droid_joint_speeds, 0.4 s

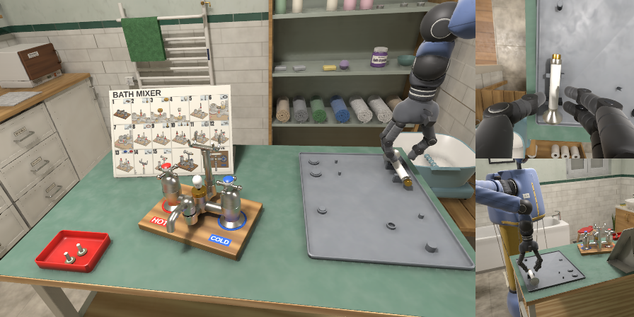R joints 114 66 -129 102 -72 6 65, 690 -571 87, 0 0 -100, 52 85 0, 32, tips 0 -28 176, 15 27 178, -15 27 179. Torso joints 706. Base. Camera 227 148 552, 78 -31 -54, -40 -92 -6

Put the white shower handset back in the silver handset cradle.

[-0.16, 0.00, 0.04, -0.03, 0.09, -0.06, 0.00, 0.74, 0.000, 0.000, 0.000, 0.000, 0.000, 0.000, 0.000, 0.000, -0.002, -0.001, 0.000, 0.000, 0.000]
